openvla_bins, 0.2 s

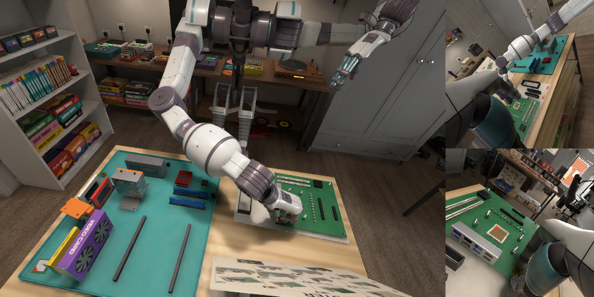R 200 243 723, -1 74 67, 100 7 -6, 3, tips 21 42 153, 24 76 155, 9 54 84. L 464 -261 791, -7 74 67, 75 -40 52, 119, tips 21 12 152, 34 -127 155, 9 -129 155. Base. Camera 694, 7 -74 -67

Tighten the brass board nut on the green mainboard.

128 128 128 127 144 143 0 128 128 128 128 128 128 128 128 127 128 128 128 128 128 128 255 128 128 128 128 128 128 128 128 128 128 128 128
